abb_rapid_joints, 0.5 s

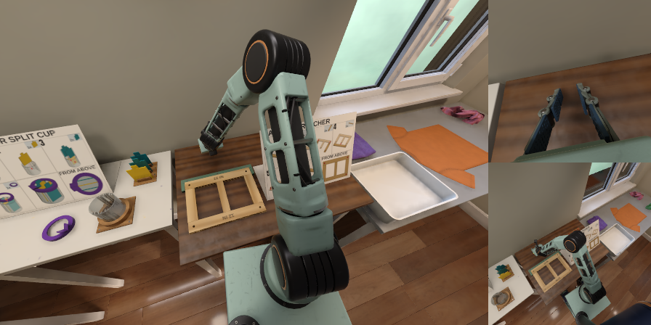R joints -1 43 26 113 -127 22 -56, 620 207 30, 62 14 -77, 22 -98 -1, 35. Torso joints 361. Base. Camera -4 123 643, 63 -10 -77, -16 -99 0
MoveAbsJ [-0.8,43.0,25.6,112.6,-127.5,22.3,-55.7], vmax, fine, tool0;
g_MoveTo 34.7;
Set_torso [361.2];
Set_base [0.0,0.0,0.0];

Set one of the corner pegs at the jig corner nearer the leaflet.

MoveAbsJ [0.6,40.4,22.4,116.4,-117.3,31.6,-48.4], vmax, fine, tool0;
Set_base [-0.1,-0.1,0.0];
